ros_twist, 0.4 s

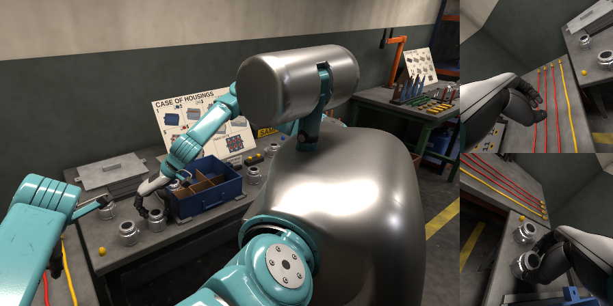R 502 -16 917, 0 0 -100, 84 54 0, 40, tips 15 16 124, 21 73 125, 4 71 125. L 472 300 1033, 0 0 -100, -100 0 0, 15, tips 15 -31 124, 21 -62 125, 4 -62 125. Base. Camera 15 480 1463, 39 -80 -47, -90 -44 0

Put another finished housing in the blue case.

right_twist: {linear: {x: 0.000, y: 0.000, z: 0.069}, angular: {x: 0.00, y: 0.00, z: 0.00}}
right_gripper: {position: 0.021}
right_thumb: {thumb_x: 0.003, thumb_y: 0.038, thumb_z: -0.006}
right_index: {index_x: 0.000, index_y: -0.028, index_z: -0.005}
right_middle: {middle_x: 0.000, middle_y: 0.000, middle_z: -0.002}
left_twist: {linear: {x: 0.000, y: 0.000, z: 0.000}, angular: {x: 0.00, y: 0.00, z: 0.00}}
left_gripper: {position: 0.016}
left_thumb: {thumb_x: 0.000, thumb_y: 0.000, thumb_z: 0.000}
left_index: {index_x: 0.000, index_y: 0.000, index_z: 0.000}
left_middle: {middle_x: 0.000, middle_y: 0.000, middle_z: 0.000}
cmd_vel: {linear: {x: 0.000, y: 0.000}, angular: {z: 0.000}}
